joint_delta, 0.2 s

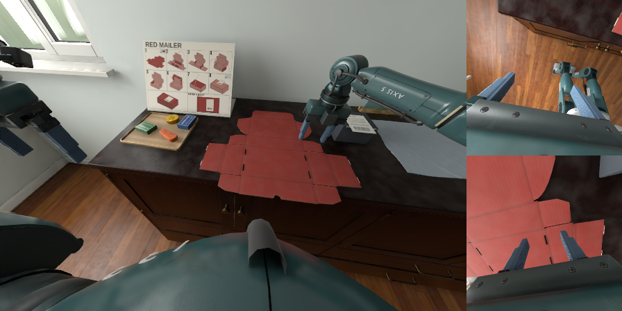R joints 90 34 -85 75 -89 93 -139, 557 -192 70, 0 5 -100, 1 -100 -5, 62. L joints 36 112 -11 127 120 -99 31, 262 382 204, 0 0 -100, 0 -100 0, 110. Torso joints 377. Base. Head 9 46. Camera 109 12 406, 69 10 -72, 15 -99 0

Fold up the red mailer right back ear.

R494506499423494494416500 L501500499500500500499500 B500500500 E501500
